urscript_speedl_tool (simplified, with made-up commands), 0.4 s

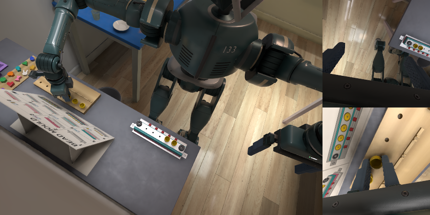R -324 732 441, -1 100 0, -19 0 98, 22. L 337 414 109, 1 100 0, -94 1 35, 110. Base. Camera 773, 11 86 49, 99 -13 0

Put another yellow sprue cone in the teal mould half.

right: speedl(in_tool([0.000, 0.000, -0.085, 0.00, 0.00, 0.00]), a=5)
right: rq_move(211)
left: speedl(in_tool([0.000, 0.000, 0.000, 0.00, 0.00, 0.00]), a=5)
left: rq_move(0)
set_base([0.000, 0.000, 0.000])
